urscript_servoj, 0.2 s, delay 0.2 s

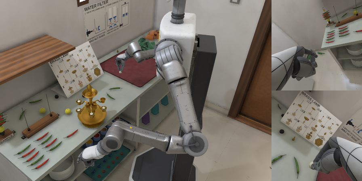R joints -6 44 -35 133 -6 -86 72, 428 -315 184, 1 0 -100, 92 -40 1, 0, tips 17 44 135, 17 60 136, 7 48 72, -10 46 63. L joints -31 39 19 126 39 -63 12, 344 562 204, 0 0 -100, -99 -17 0, 0, tips 27 -85 102, 31 -119 131, 6 -43 70, -11 -41 64. Torso joints 915. Base. Camera 26 1246 1189, 14 -79 -60, -98 -20 2
servoj([-0.1057, 0.7599, -0.6180, 2.3131, -0.0966, -1.5040, 1.2600]) # right
rq_move(255) # right
set_thumb([0.017, 0.044, 0.135]) # right
set_index([0.017, 0.060, 0.136]) # right
set_middle([0.007, 0.048, 0.072]) # right
set_ring([-0.010, 0.046, 0.063]) # right
servoj([-0.5394, 0.6805, 0.3394, 2.1982, 0.6734, -1.0993, 0.2095]) # left
rq_move(255) # left
set_thumb([0.027, -0.085, 0.102]) # left
set_index([0.031, -0.119, 0.131]) # left
set_middle([0.006, -0.043, 0.070]) # left
set_ring([-0.011, -0.041, 0.064]) # left
set_torso([0.915])
set_base([0.000, 0.000, 0.0000])

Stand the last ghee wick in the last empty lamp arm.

servoj([0.0564, 0.5751, -0.8451, 2.3135, -0.2000, -1.6646, 1.2044]) # right
set_thumb([0.016, 0.051, 0.133]) # right
set_index([0.018, 0.053, 0.133]) # right
servoj([-0.5395, 0.6804, 0.3397, 2.1979, 0.6747, -1.0986, 0.2090]) # left
set_thumb([0.027, -0.085, 0.103]) # left
set_index([0.031, -0.118, 0.131]) # left
set_middle([0.006, -0.043, 0.069]) # left
set_ring([-0.011, -0.041, 0.065]) # left
set_base([0.000, 0.000, 0.0002])
